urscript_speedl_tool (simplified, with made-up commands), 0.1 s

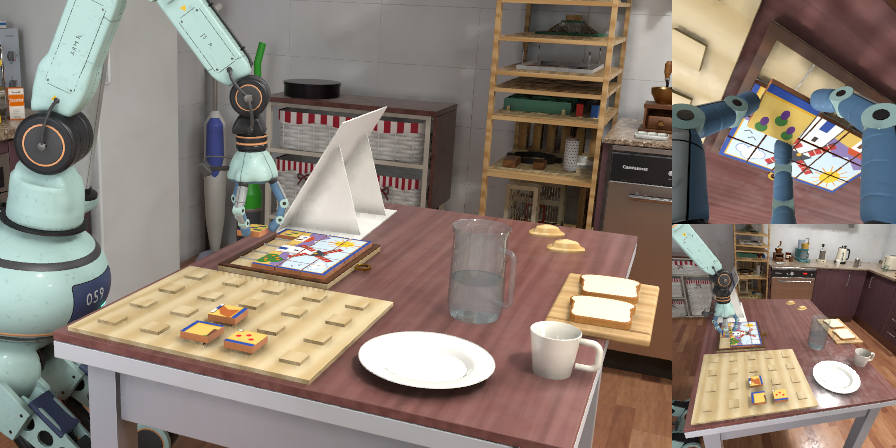R -143 437 1593, 4 100 0, 38 -1 93, 51, tips 0 -32 146, 30 16 146, -30 16 146. Base. Camera 527, 1 26 97, 100 -4 0

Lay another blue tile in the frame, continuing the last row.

speedl(in_tool([0.023, 0.252, 0.031, -0.09, -0.14, -0.05]), a=5)
rq_move(190)
set_thumb([0.000, 0.000, 0.000])
set_index([0.000, 0.000, 0.000])
set_middle([0.000, 0.000, 0.000])
set_base([0.000, 0.000, 0.00])
